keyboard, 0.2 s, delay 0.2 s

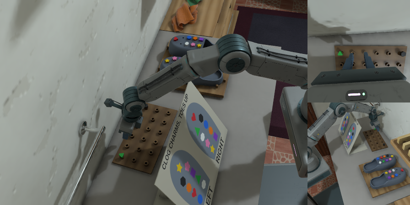R -200 1194 840, -24 97 9, 27 -2 96, 32. Base. Camera 1272, -6 77 63, 100 8 0

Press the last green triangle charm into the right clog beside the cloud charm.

> a8 f4 s18 e2 j1
